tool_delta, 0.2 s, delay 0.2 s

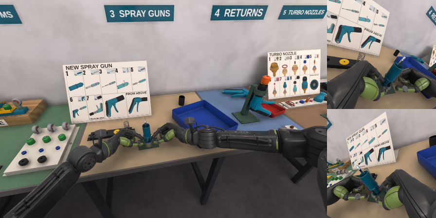R -37 460 424, -86 48 -16, -19 -1 98, 4, tips 15 33 124, 16 61 125, 6 44 74, -10 40 66, -21 40 59. L -96 459 413, 87 45 18, 20 1 -98, 4, tips 15 -33 124, 15 -61 125, 7 -43 75, -10 -40 66, -21 -39 60. Base. Head -11 35. Camera 1283, 0 58 81, 100 0 0

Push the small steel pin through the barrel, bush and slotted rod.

R498501492500500500499t500501500i500500500m500500499r500500500l499500500 L500500500500500500501t500500500i500500500m500500500r500500500l500500501 B500500500
